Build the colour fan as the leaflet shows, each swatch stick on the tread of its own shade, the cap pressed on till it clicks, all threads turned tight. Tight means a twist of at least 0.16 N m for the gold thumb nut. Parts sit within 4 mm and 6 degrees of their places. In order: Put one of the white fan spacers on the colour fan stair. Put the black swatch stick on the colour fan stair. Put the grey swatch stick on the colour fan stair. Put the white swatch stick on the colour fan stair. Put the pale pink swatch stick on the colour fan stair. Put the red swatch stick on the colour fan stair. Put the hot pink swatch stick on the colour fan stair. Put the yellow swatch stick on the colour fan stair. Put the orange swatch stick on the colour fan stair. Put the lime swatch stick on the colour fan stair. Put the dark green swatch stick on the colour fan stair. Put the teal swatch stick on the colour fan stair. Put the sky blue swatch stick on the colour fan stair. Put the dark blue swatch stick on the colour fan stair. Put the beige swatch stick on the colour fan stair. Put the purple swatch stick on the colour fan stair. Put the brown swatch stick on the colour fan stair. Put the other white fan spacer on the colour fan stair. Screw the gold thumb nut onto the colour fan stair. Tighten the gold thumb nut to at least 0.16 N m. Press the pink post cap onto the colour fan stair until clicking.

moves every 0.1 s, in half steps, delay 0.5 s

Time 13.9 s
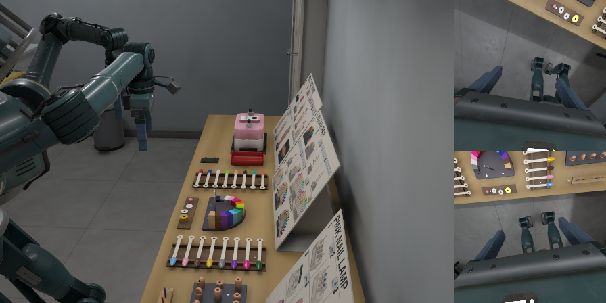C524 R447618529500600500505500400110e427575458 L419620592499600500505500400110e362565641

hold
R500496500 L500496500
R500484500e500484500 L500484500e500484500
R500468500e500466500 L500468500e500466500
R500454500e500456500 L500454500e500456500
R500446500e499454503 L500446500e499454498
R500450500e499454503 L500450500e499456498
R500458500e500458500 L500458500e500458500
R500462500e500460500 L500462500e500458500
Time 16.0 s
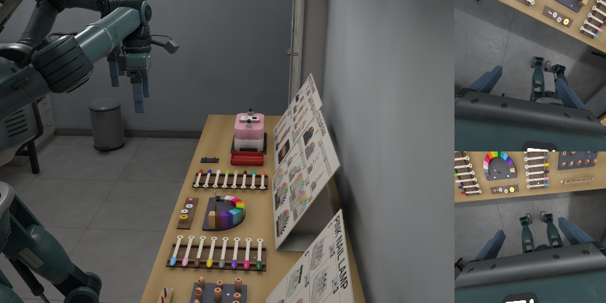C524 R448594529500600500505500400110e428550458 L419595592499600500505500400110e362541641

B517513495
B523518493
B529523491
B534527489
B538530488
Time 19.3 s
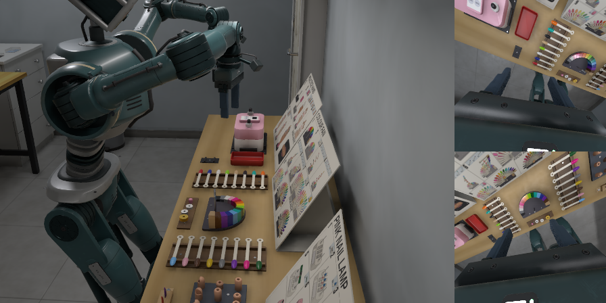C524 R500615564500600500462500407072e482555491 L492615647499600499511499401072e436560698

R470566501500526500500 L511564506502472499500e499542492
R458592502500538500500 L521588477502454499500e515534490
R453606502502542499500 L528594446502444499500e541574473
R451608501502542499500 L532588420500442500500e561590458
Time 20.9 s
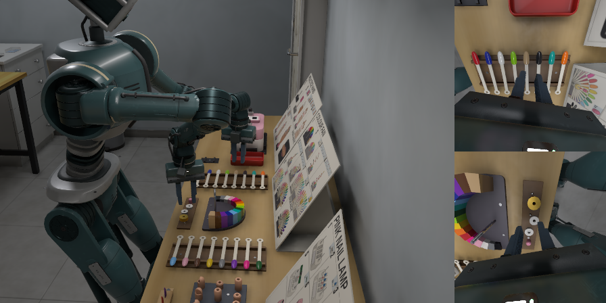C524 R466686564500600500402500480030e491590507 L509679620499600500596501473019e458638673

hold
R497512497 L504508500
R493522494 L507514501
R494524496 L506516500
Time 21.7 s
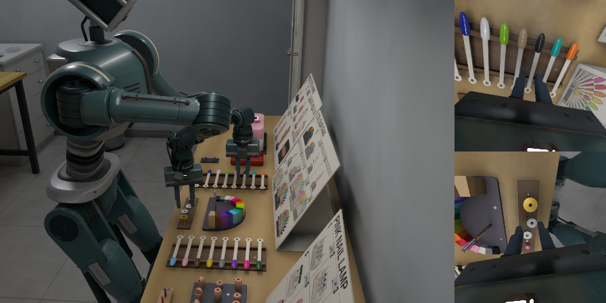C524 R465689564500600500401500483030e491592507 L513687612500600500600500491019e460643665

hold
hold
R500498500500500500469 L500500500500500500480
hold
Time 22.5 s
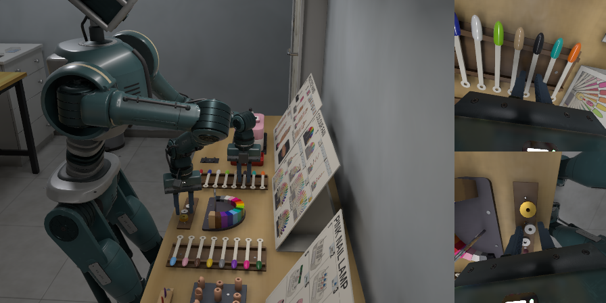C524 R464693563500600500401500483030e491596507 L513691612500600500600500491019e459644664

R500492500 L498476501
R500480500 L494446502
R504462500500498500500 L486418502e519472520
R513446499500492500500 L477408501e531450535
R537430496500476500500 L477418503501498502500e533444538
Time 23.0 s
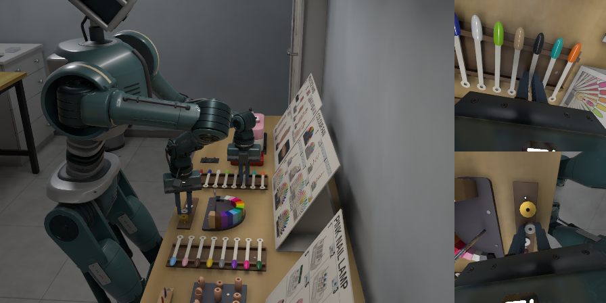C524 R464693564500600500401500483020e491596507 L513691612500600500600500491008e459644664

R563422492498462501500 L480438504e525450531
R579424492498454501500 L487466501e514470518
R583434492500450500500
R575464493500454500500
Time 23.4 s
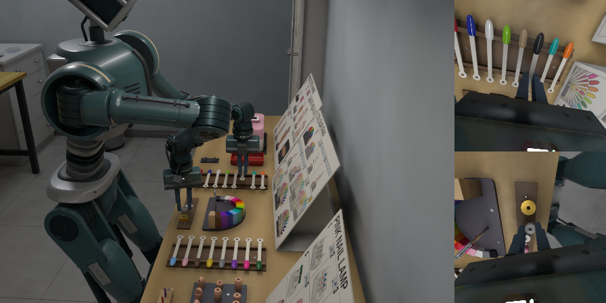C524 R465689564500600500402500482020e491593506 L512680612501600500600499491008e461641666

R560494493500464500500
R533506495498480501500
R512504497
R503500501499498498500
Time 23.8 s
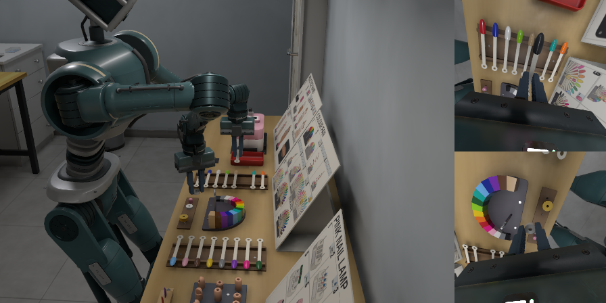C524 R477673562500600500409500459020e490577501 L508667613500600500600500492008e466631673

hold
R499502503
R494510511
R489516522
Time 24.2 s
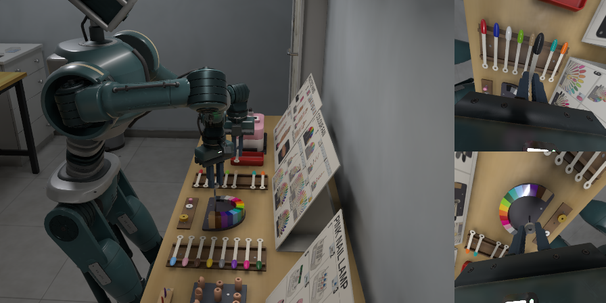C524 R490669561499600500423500436020e489575497 L507667613500600500600500492008e467631673

R492514518
R498510505
R500510500
R500514500
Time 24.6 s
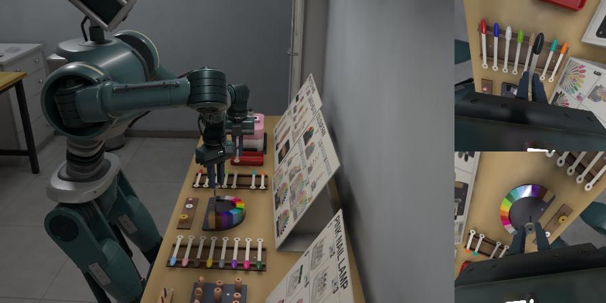C524 R490669561500600500423500436020e489575497 L507667613500600500600500492008e467631673

R500530500
R500546500
R500556500e504530516
R500562500
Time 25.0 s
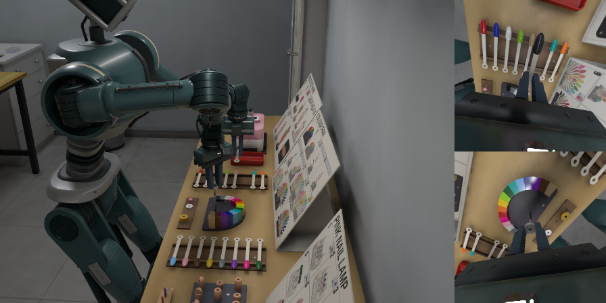C524 R488671565500600500423500436020e490577501 L507667613500600500600500492008e467631673

R500558500
R500550500 L500500500
R500532500
R500514500500500500511
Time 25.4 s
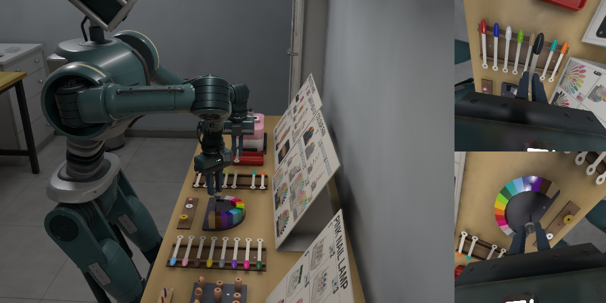C524 R488677564500600500423500436020e491581502 L507667613500600500600500492008e467631673

hold
hold
R500500500
hold
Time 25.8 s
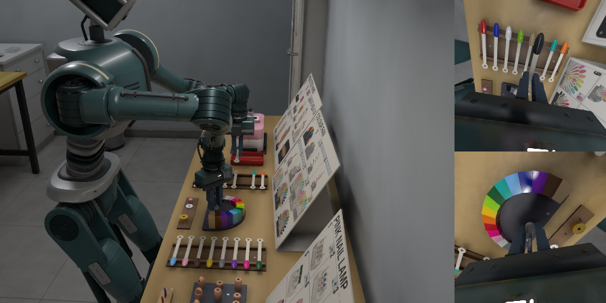C524 R488690564500600500423500436020e491589505 L507667613500600500600500492008e466631673

hold
R500474500
R500444500500500500489
R500414500
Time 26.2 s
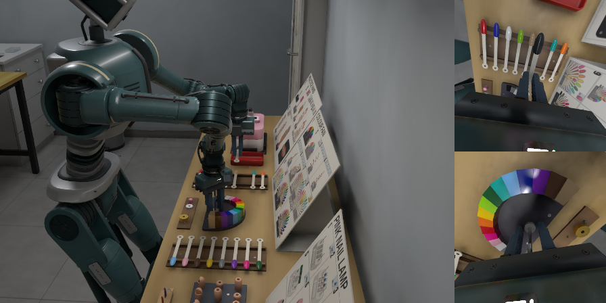C524 R488692564500600500423500436031e491591506 L507667613500600500600500492008e466631673

R500402494500504500500
R505426459500518500500
R510464425500532500500e480462424 L498500494
R514504402501542502500e475486417 L492500471e518496491
R515534394501546502500 L484500444e529498475
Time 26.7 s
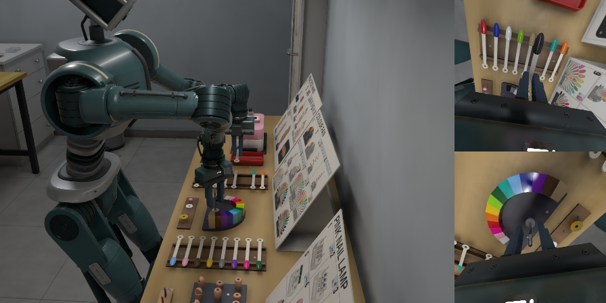C524 R488684564500600500423500436026e491587504 L508667613500600500600500492008e466631673

R515546393500546500500e467538408 L473502416e534516445
R515548393500548500500e453558396 L463504394
R515548393500548500500e446560403 L462504386
R514546397498544501500e440558416 L464506389
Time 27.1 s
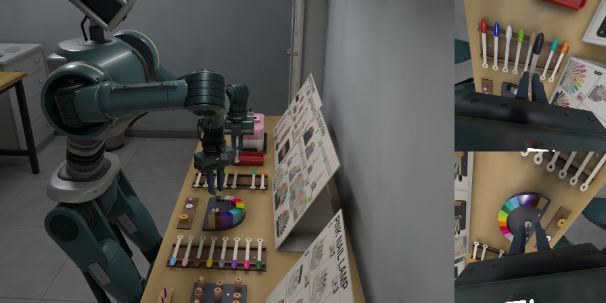C524 R490671553500600500414501449020e488575493 L507667612500600500600500492008e467631672

R510538414498536501500e449542439 L470510409
R509528436499528498500 L477512434499500498500
R506514467499514498500 L488510464
R501504491
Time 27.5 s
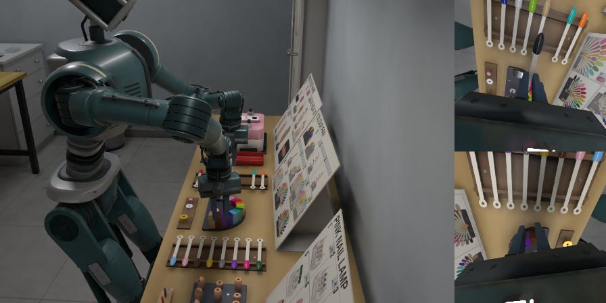C524 R493681530500600501401500483020e481582472 L501667592500600500600500492008e474634661

R500500500
R500500500500500500500
R500500500 L498500501
L487502505
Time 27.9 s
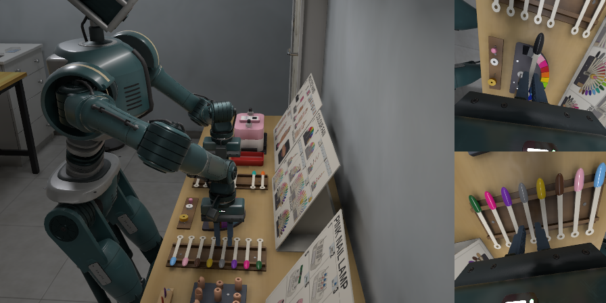C524 R495688514500600500400500508020e470591458 L495669575500600500600500492008e478639644

L479504511
L479506511
L485508506
L493508503
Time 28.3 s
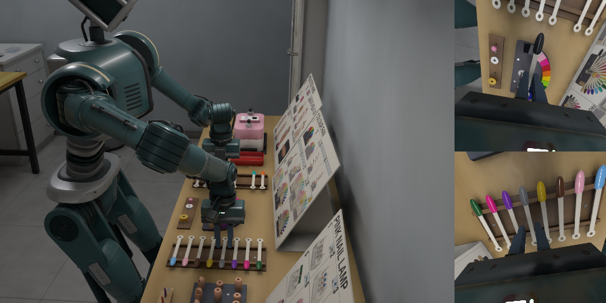C524 R495688514500600500400500508020e469591457 L495670574500600500600500492008e478640643

L499506503
L500510500
L500518500
R499506503 L500540500
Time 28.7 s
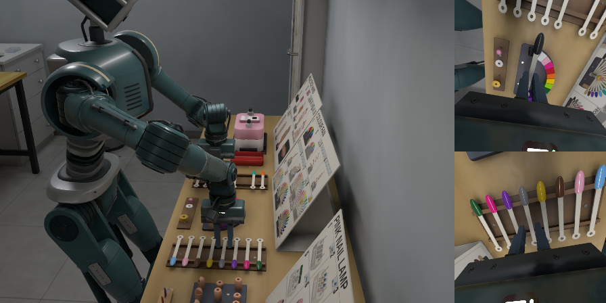C524 R495688514500600500400500508020e469591457 L491671576500600500600500492008e476641645

R499512507 L500562500
R500514504 L500572500
R501514502 L498570501e482510509
R500510500 L498544501
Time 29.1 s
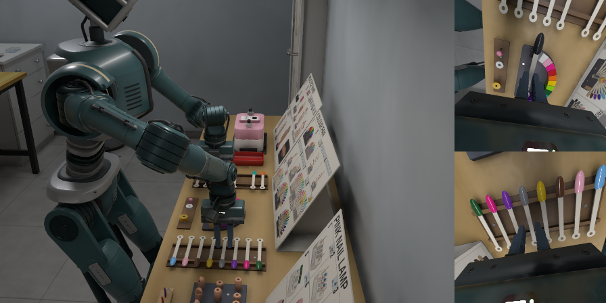C524 R495688514500600500400500508020e469591457 L490673576500600500600500492008e475641645

R500506500 L500518500
hold
L501502502
R500500500500500500480 L500500500500500500510
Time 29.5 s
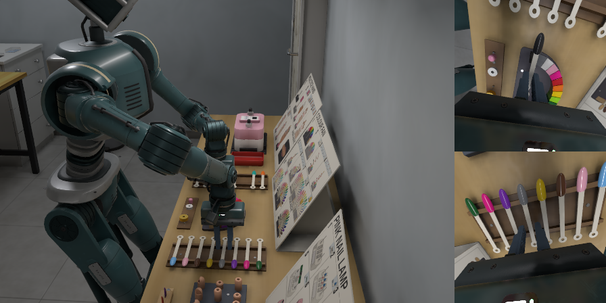C524 R495691514500600500400500509020e470592458 L490686576500600500600500492008e471644647

L500500500500500500509
hold
hold
hold
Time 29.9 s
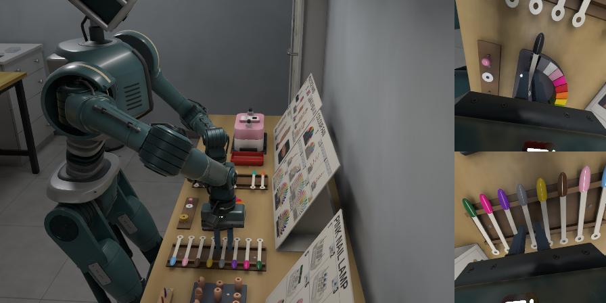C524 R495692514500600500400500508020e470593459 L490690576500600500600500492008e470645648

hold
hold
hold
R499472507500492500500 L501476513
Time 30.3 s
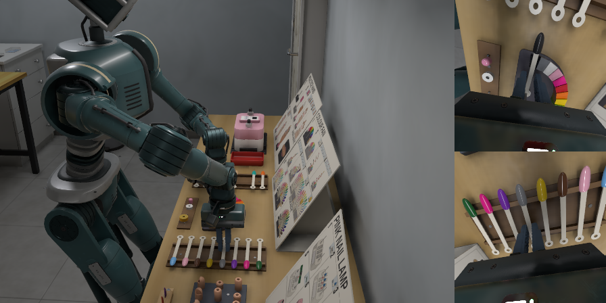C524 R495692514500600500400500508008e470593459 L490690576500600500600500492017e470645648

R499446518500476500500 L501454530500500500503
R498442542498446501500 L502460568
R495452562498416501500 L502480605
R496462571498404501500e539472549 L501488625e460456613
R497468572500402500500e540474555 L502490627e453442614
R496474571501400502500e538478556 L502490627e447434608
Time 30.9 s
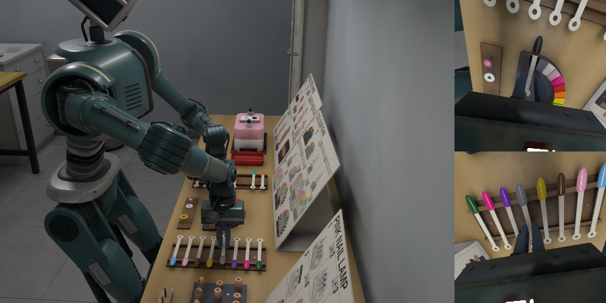C524 R495688516500600501400500504008e470592458 L490687578500600500600500492017e470644649

R494478571501400502500 L501490620501502502500
R495478573500402500500 L502490601
R495478573500402500500 L501492577
R496478571500400500500 L500496543
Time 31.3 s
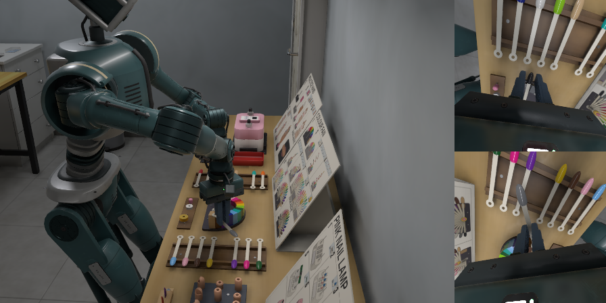C524 R495679527500600500412500453008e476585465 L491682597500600500600500492020e465638667

R496480571500400500500
R496486571500402500500
R496492571499402498500e518498566
R494500571499400498500e515500569
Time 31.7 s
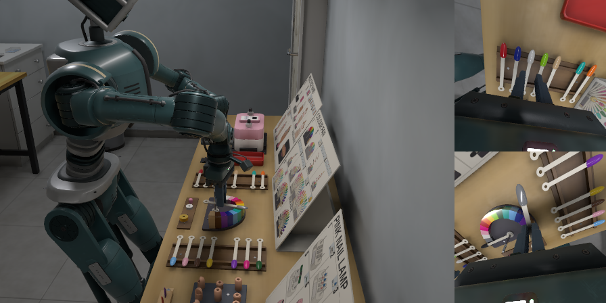C524 R493673544500600500477500403008e483581477 L491680625500600500600500491020e453623687

R494508569500404500500
R495514558500420500500
R498516544500438500500
R499510524500466500500
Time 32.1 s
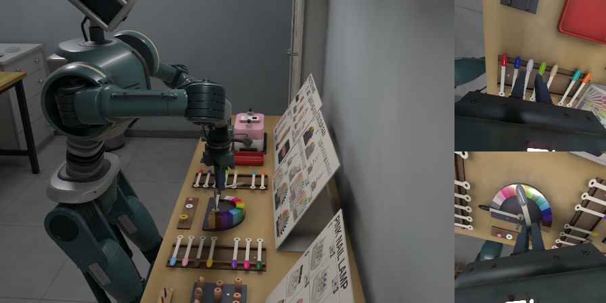C524 R493669559500600500550500413008e488580491 L491679628500600500600500491020e450619691

hold
hold
R501500497500500500500
hold
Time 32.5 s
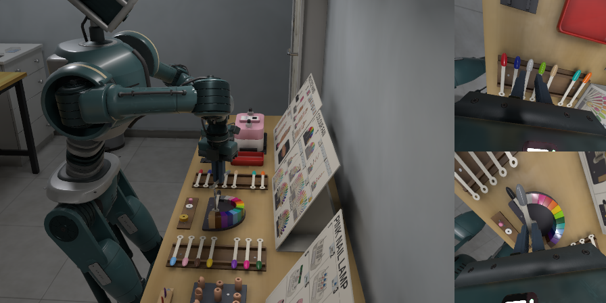C524 R492671573500600500592500462008e491582505 L491679628500600500600500491020e450620691

hold
R501504502
R503508501
R503512501
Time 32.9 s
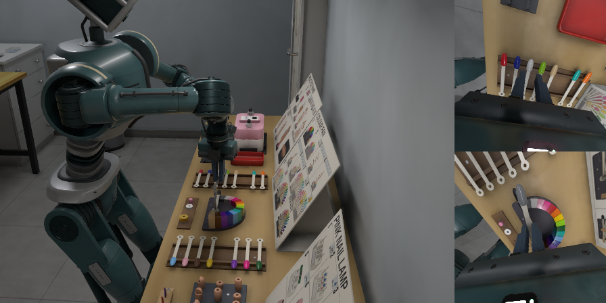C524 R491672575500600500596500471008e491583508 L491679628500600500600500491020e450620691

R500518500
R500538500
R500560500
R500570500
R500564500
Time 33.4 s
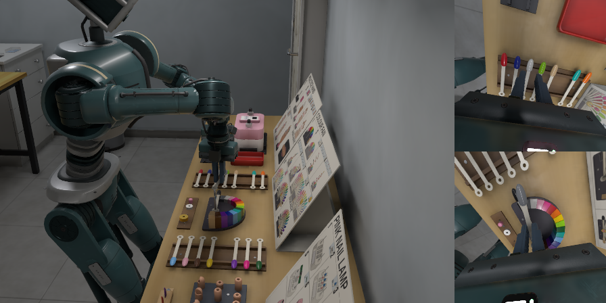C524 R492673575500600500596500471008e491584508 L491679628500600500600500491020e450620691

R500542500
R500518500500500500510
R500504500500500500509
hold
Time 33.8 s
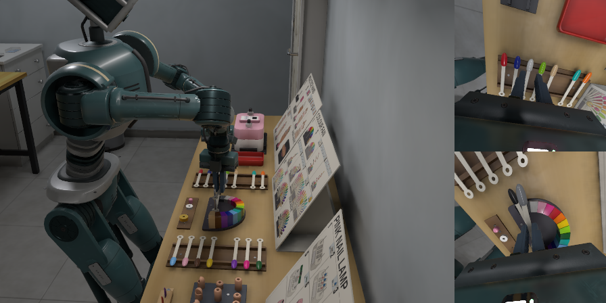C524 R492683575499600500596500471008e491589510 L491679628500600500600500491020e450620691

hold
hold
hold
R500470500
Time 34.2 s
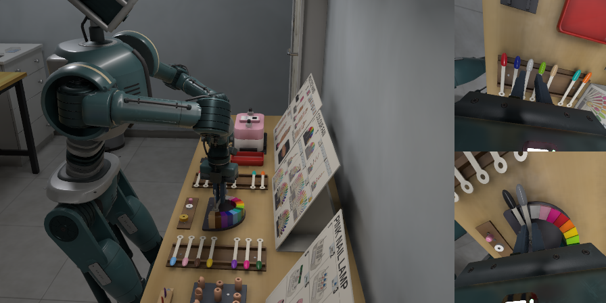C524 R492691575500600500596500471013e491596512 L491679628500600500600500491020e450620691

R500436500500502500503 L500502496
R498404494500506500500 L498514475
R495394487500518500500e499426470 L495528450
R488428464500552500500 L494534438
R480474441500584500500 L494532442
R476498430500598500500 L496520463
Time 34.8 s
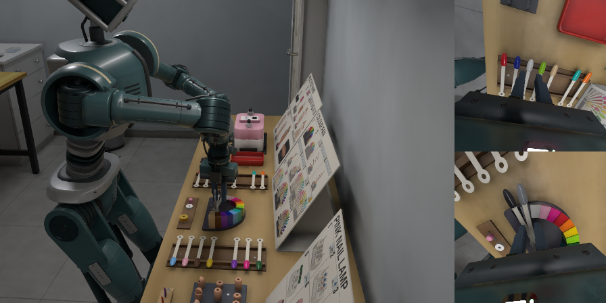C524 R492688575500600500596500471017e491594511 L491679628500600500600500491020e450620691

R476504430500600500500
R477514432500600500500
R476524430503600501500e481510437
R476530430503600501500e478514435
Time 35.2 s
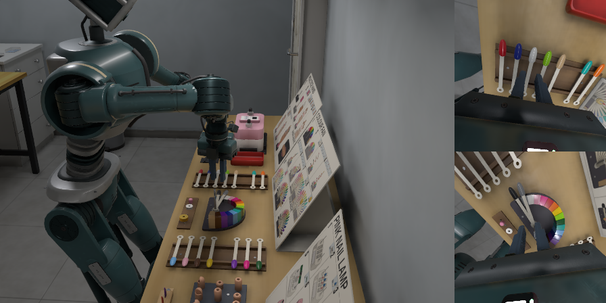C524 R491670573500600500592500460020e491581504 L490683621500600500600500491020e454627684

R476532430500600500500
R476534430500602500500
R476534430500602500500
R476532430500600500500
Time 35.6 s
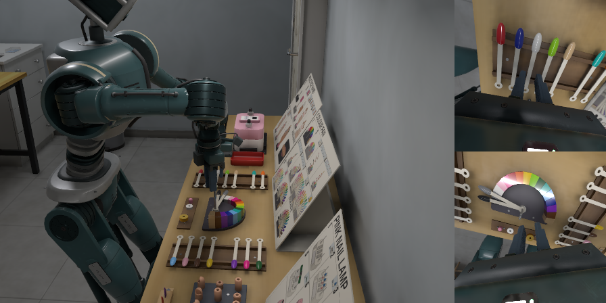C524 R485670556500600500533500406020e488580490 L490687614500600500600500491020e455631681

R475532428500600500500
R475534428500600500500e444528432
R477532432500598500500
R481526443500582500500
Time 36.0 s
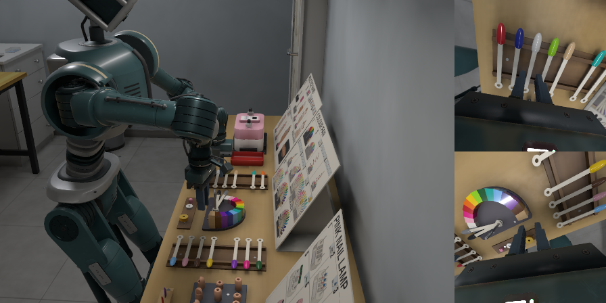C524 R480677541500600500459500409020e483585475 L490687614500600500600500491020e455631681

R485520457500560500500
R493512477499532498500
R500504494500510500500
R502500499500502500500
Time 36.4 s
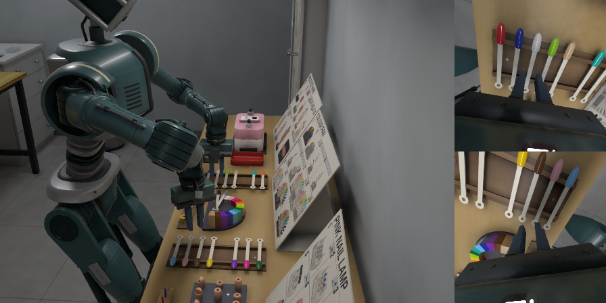C524 R474684526500600500407500463020e472592460 L490687614500600500600500491020e455631681

hold
hold
R499510503 L499514498
R497520503 L497526499
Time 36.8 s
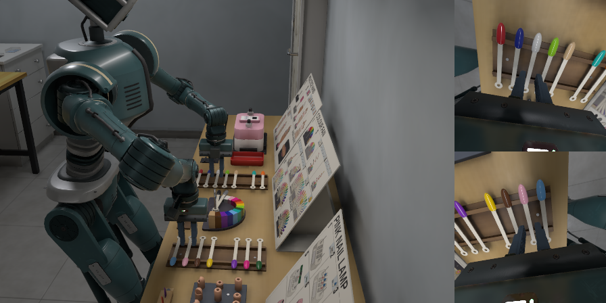C524 R471688516500600500400500508020e462597452 L490687614500600500600500491020e455631681

R498518501 L496522500
R500508500 L498510501
hold
hold
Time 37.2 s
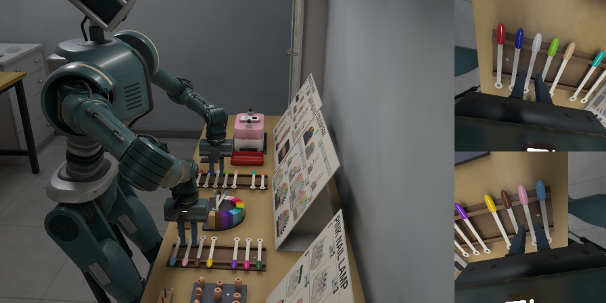C524 R471688516500600500400500509020e462597451 L490687614500600500600500491020e455631681

R500500500500500500480 L502500499500500500480
hold
hold
hold
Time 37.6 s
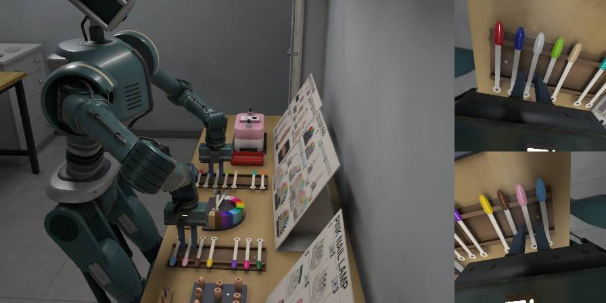C524 R471691517500600500400500509020e462599452 L489691614500600500600500491020e454632680

hold
hold
hold
hold
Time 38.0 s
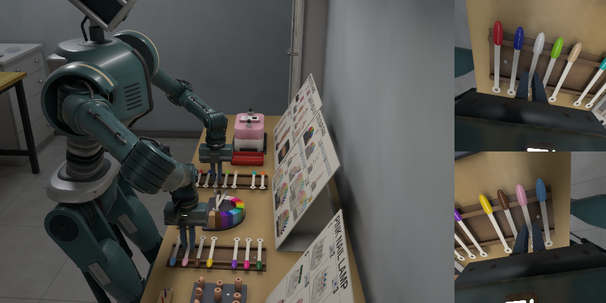C524 R471691517500600500400500509009e462599452 L489691614500600500600500491008e454632680

R500476500500490500500 L500476496500502500500
R502452499500474500500 L502452484500506500500
R504452500500446500500e494472491 L506444452500514500500e542504470
R504466500498420501500e498476496 L511446420500522500500e564518440
R506474500498408501500 L513446404500528500500e570522418
R506474500499404503500e499482498 L513450400500530500500e570516407
R506474500499404503500e496486495 L513454400500530500500e569504405
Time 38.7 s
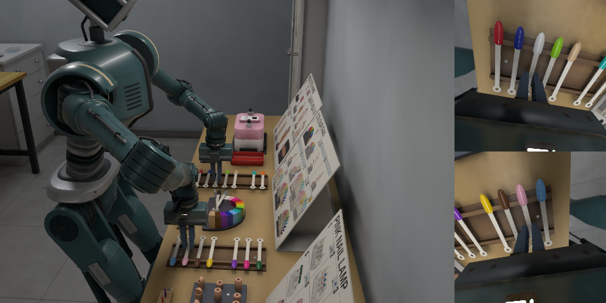C524 R471691517500600500400500508008e462598452 L489691614500600500600500491008e455632680

R506476498498404501500e500478500 L512464402500528500500e570484411
R508476499500406500500e505470502 L512486417500524500500e553482429
R507474501498406501500e497484497 L508508441500518500500e528494448
R506474500498404501500e494490496 L504512468
